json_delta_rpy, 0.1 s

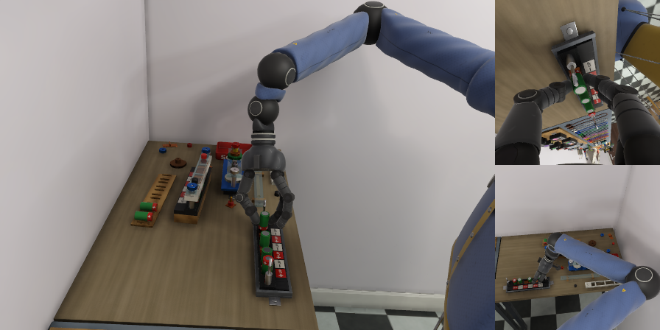R 589 -35 61, -26 33 -91, -96 -16 22, 30, tips 0 -19 175, 15 18 179, -15 50 178. Base. Camera 265 726 611, 40 -80 -45, -87 -48 8

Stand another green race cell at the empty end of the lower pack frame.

{"arm": {"position": {"x": 0.1, "y": -0.1, "z": -2.1}, "grip": 0.10}}
